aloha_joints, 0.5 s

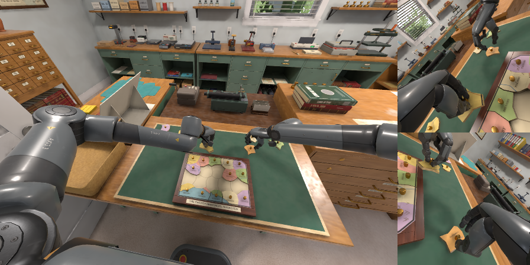R joints 85 63 -110 93 104 -17 -8, 639 -203 880, 1 0 -100, 71 71 0, 27, tips 17 25 123, 25 69 124, 6 68 124, -13 40 67. L joints 72 55 -92 112 39 -47 68, 577 39 912, 1 2 -100, -89 46 0, 1, tips 17 -38 123, 24 -58 125, 6 -53 124, -14 -42 56. Torso joints 683. Base. Camera 131 14 1441, 70 11 -71, 15 -99 0
[1.265, 0.960, -1.610, 1.948, 0.675, -0.818, 1.186, 0.01, 0.017, -0.038, 0.123, 0.024, -0.058, 0.125, 0.006, -0.053, 0.124, -0.014, -0.042, 0.056, 1.482, 1.108, -1.914, 1.629, 1.822, -0.305, -0.141, 0.28, 0.017, 0.025, 0.123, 0.025, 0.069, 0.124, 0.006, 0.068, 0.124, -0.013, 0.040, 0.067, 0.683, 0.000, 0.000, 0.000]

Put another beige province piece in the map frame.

[1.232, 0.483, -1.573, 2.009, 0.570, -1.663, 1.951, 0.00, 0.018, -0.049, 0.119, 0.023, -0.050, 0.122, 0.006, -0.049, 0.122, -0.013, -0.042, 0.056, 1.483, 1.110, -1.915, 1.631, 1.821, -0.305, -0.141, 0.28, 0.017, 0.025, 0.123, 0.026, 0.068, 0.124, 0.006, 0.068, 0.124, -0.013, 0.040, 0.067, 0.683, 0.000, 0.000, -0.001]
